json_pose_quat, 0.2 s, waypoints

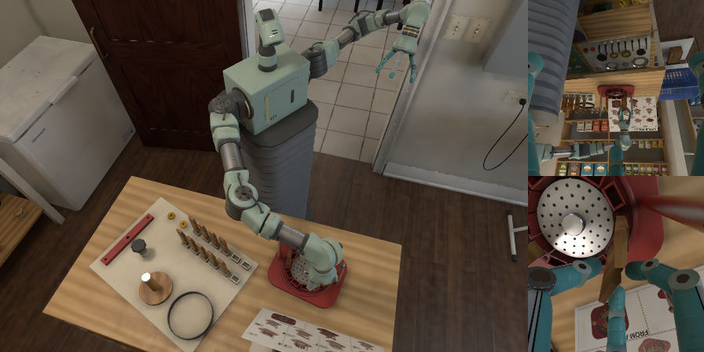R 626 -280 133, -2 4 -100, 93 -35 -4, 25, tips 0 -24 146, 16 10 145, -15 10 145. L 257 467 363, 22 -54 -82, 65 71 -29, 142, tips 0 82 147, 71 -41 147, -71 -41 147. Base. Camera 845 -632 1279, -47 34 -81, 62 78 -4
{"right": {"position": [0.626, -0.280, 0.133], "rotation": [0.023, -0.823, -0.568, -0.001], "gripper": 0.025, "thumb": [0.000, -0.024, 0.146], "index": [0.016, 0.010, 0.145], "middle": [-0.015, 0.010, 0.145]}, "left": {"position": [0.257, 0.467, 0.363], "rotation": [0.199, 0.308, 0.902, -0.229], "gripper": 0.142, "thumb": [0.000, 0.082, 0.147], "index": [0.071, -0.041, 0.147], "middle": [-0.071, -0.041, 0.147]}, "base": [0.000, 0.000, 0.000]}

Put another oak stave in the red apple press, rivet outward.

{"right": {"position": [0.626, -0.281, 0.132], "gripper": 0.035, "thumb": [0.000, -0.024, 0.147], "index": [0.020, 0.012, 0.146], "middle": [-0.026, 0.015, 0.146]}}
